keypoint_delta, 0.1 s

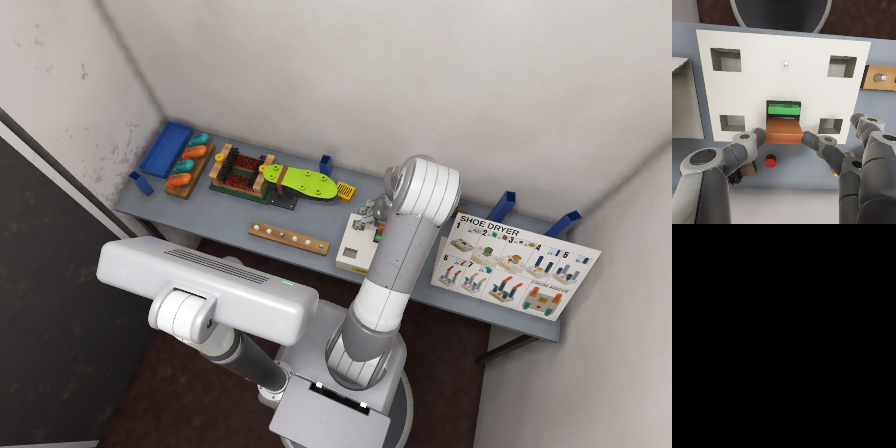R 160 1223 596, -4 100 1, -96 -4 29, 45, tips 0 -35 175, 30 95 176, 0 33 177, -30 95 176. Base. Camera 1368, -1 90 44, 100 1 0

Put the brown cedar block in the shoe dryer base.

R500503501487499504514500496t500530489i500500500m500456481r500500500
